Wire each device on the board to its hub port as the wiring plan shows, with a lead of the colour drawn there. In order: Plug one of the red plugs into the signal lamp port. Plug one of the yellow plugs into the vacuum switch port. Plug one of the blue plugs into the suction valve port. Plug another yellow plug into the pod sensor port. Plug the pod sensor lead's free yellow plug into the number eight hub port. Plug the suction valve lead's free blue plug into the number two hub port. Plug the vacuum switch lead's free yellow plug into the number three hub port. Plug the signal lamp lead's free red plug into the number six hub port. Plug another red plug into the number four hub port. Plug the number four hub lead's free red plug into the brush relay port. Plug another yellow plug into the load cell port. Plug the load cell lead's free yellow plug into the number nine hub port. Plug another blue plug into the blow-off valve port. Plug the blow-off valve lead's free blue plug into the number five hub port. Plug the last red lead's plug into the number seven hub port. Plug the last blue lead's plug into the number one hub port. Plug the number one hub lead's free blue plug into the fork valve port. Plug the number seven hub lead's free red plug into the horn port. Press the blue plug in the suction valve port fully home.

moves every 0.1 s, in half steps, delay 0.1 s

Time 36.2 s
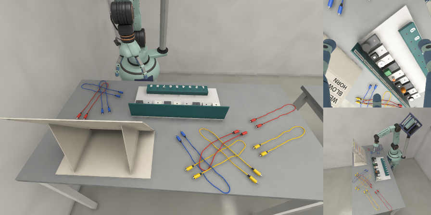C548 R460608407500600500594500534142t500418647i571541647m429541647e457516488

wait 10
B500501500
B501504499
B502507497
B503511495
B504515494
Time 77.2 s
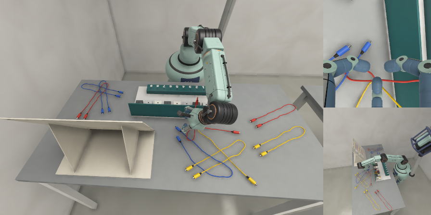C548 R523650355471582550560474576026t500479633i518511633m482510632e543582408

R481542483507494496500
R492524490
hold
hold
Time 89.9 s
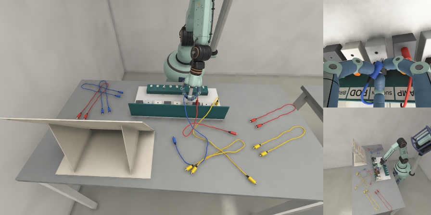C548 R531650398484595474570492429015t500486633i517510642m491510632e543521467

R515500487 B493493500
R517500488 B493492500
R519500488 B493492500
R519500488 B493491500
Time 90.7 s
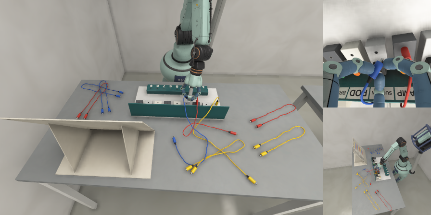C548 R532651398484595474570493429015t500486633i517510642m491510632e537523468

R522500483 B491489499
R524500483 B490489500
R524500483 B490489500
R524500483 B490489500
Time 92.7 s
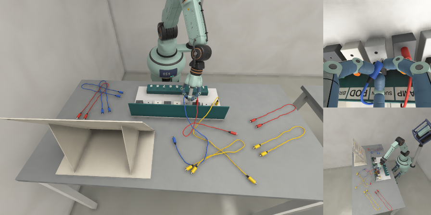C548 R532651398484595474570493429015t500486633i517510642m491510632e520533474

R529500480 B489487499
R527500482 B489487499
R527500480 B489488500
R527500482 B489488500
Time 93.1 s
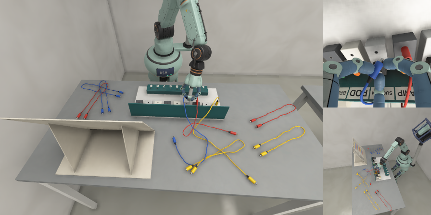C548 R531650398484595474570493429015t500486633i517510642m491510632e516535475

R527500482 B489488500
R524500483 B489488500
R524500483 B490489500
R525500481 B491489499
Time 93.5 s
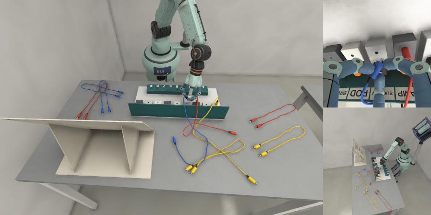C548 R531651398484595474570493429015t500486633i517510642m491510632e513538477

R524500483 B491490499
R522500485 B491490500
R522500485 B491490500
R520500486 B491490500
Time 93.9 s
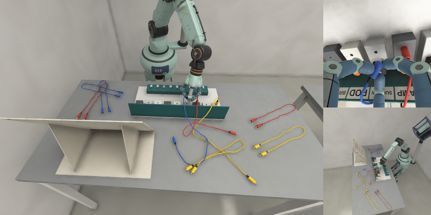C548 R532650398484595474570493429015t500486633i517510642m491510632e510542478

R520500484 B492491500
R520500486 B492491500
R519502488 B493492500
R517500490 B493492500
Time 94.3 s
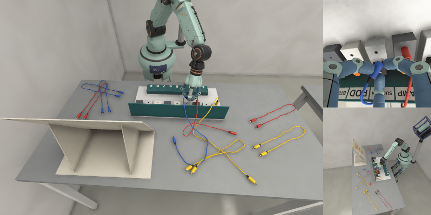C548 R532651398484595474570493429015t500486633i517510642m491510632e509544479

R515500489 B494493500
R515500489 B494493499
R515500489 B494494499
R512500491 B495495500
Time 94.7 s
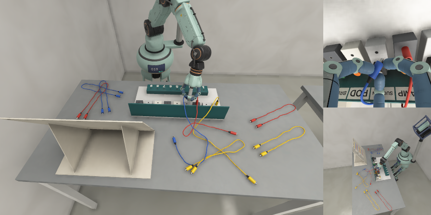C548 R531651398484595474570493429015t500486633i517510642m491510632e507546480

R510500492 B496495500
R510500492 B496495500
R508500494 B496496500
R507500496 B497497500
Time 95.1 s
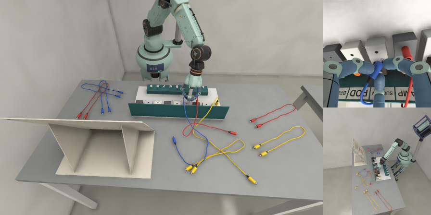C548 R531651398484595474570493429015t500486633i517510642m491510632e506548481

R509500496 B497497500
B498498500
R502500499 B499498500
R502500499
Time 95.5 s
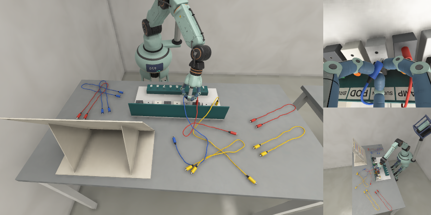C548 R531650398484595474570492429015t500486633i517510642m491510632e506549481

hold
hold
hold
R500500500
hold
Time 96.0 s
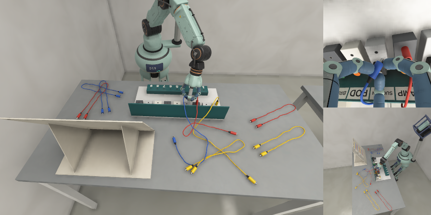C548 R531651398484595474570492429015t500486633i517510642m491510632e505549481

hold
R496502501490498510500
R494504501479496522500
R496506501474494525500
R496506501474494525500
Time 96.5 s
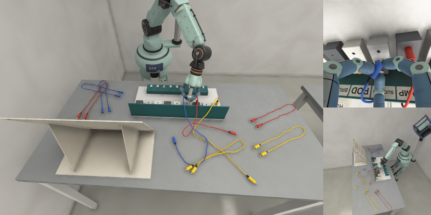C548 R530651398477592467571492430015t500486633i517510642m491510632e507549482

R494506501474494525500
R494506501476494525500
R498504501484496515500
hold
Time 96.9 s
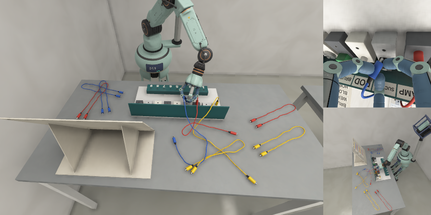C548 R529652397463577448576493436015t500486633i517510642m491510632e512550484

R500500500498500501500
hold
R500500500
hold
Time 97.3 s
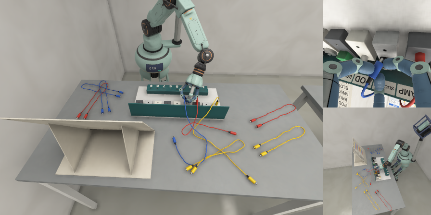C548 R529652397462576446576493436015t500486633i517510642m491510632e512550484

R498508500500500502500
R499514498
R500512498501500502500
hold
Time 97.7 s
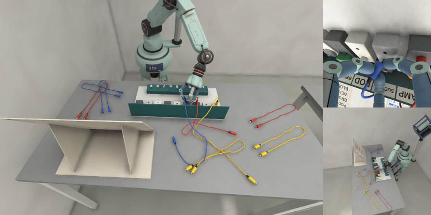C548 R528654397461575446577494436015t500486633i517510642m491510632e513551483

hold
hold
R498500500
R498502500
R498504500
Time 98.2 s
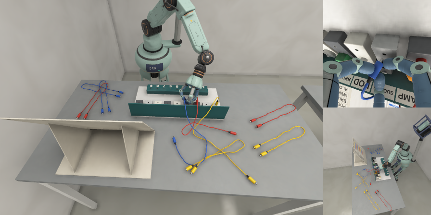C548 R528654397461575447577495436015t500486633i517510642m491510632e513551483

R500506500
R500508500
R502510500500500498500
R505506503504502493500
